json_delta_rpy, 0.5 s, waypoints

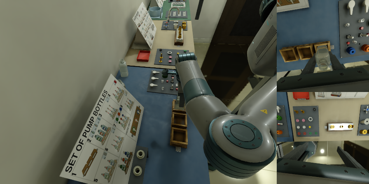R 439 -381 277, 0 0 -100, 0 -100 0, 128. L 410 284 77, -12 -2 -99, 17 -99 0, 51. Base. Camera 441 742 662, 28 -58 -77, -93 -36 -7

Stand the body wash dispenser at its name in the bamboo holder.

{"right": {"position": {"x": 0.0, "y": -0.1, "z": -0.1}}, "left": {"position": {"x": 0.9, "y": -0.2, "z": 3.0}, "rotation": {"roll": 0.1, "pitch": 0.0, "yaw": 0.0}, "grip": 0.56}, "base": {"forward": 0.0, "left": -0.1, "turn_left": 0.0}}
